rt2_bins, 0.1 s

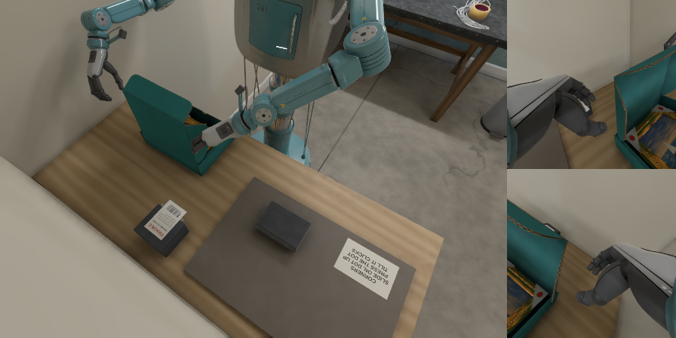R 593 -344 237, 4 33 -94, 98 16 9, 50, tips 15 14 124, 21 79 125, 4 79 125. L 594 55 238, 2 -55 -84, -95 26 -19, 50, tips 15 -15 124, 21 -79 125, 4 -80 125. Base. Camera 942 468 922, -43 -30 -85, -55 84 -1

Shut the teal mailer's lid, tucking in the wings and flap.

0 129 133 129 128 121 147 123 128 128 128 128 128 128 128 128 128 129 125 130 128 121 117 123 128 128 128 128 128 128 128 128 128 128 128 128
